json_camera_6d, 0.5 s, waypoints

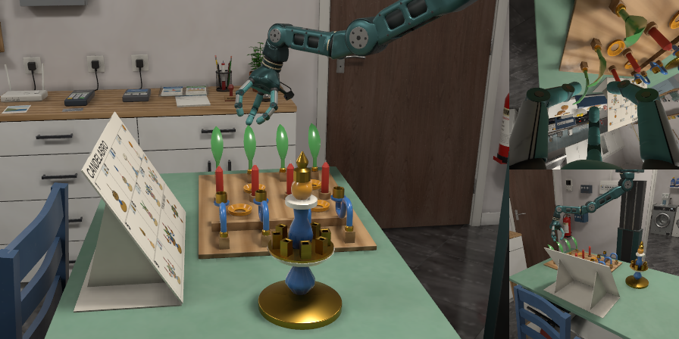R -12 -147 1626, -36 90 -23, 7 -22 -97, 46, tips 0 -31 152, 28 16 152, -27 15 152. Base. Camera 571, -1 -95 -32
{"arm": {"position": [-0.012, -0.147, 1.626], "rotation": [0.928, 0.372, -0.015, 0.072, -0.220, -0.973], "gripper": 0.046, "thumb": [0.000, -0.031, 0.152], "index": [0.028, 0.016, 0.152], "middle": [-0.027, 0.015, 0.152]}, "base": [0.000, 0.000, 0.000]}

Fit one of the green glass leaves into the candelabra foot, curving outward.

{"arm": {"position": [-0.015, -0.137, 1.632], "rotation": [0.926, 0.376, -0.016, 0.070, -0.214, -0.974], "gripper": 0.046, "thumb": [0.000, -0.031, 0.152], "index": [0.028, 0.016, 0.152], "middle": [-0.026, 0.015, 0.152]}, "base": [0.000, 0.000, 0.000]}
